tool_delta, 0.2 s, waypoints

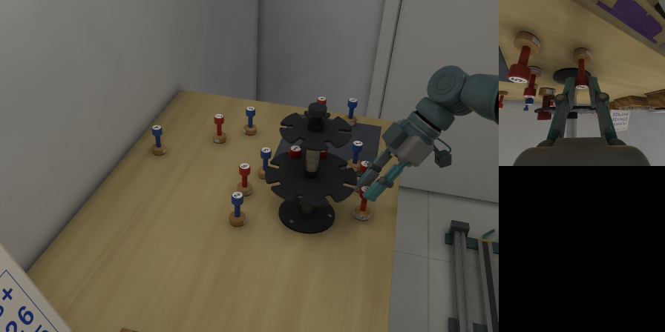R 232 597 768, -56 82 -15, 25 0 -97, 21. Base. Camera 664, 1 58 81, 100 -1 0

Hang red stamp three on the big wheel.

R496499493500500500490 B500500500
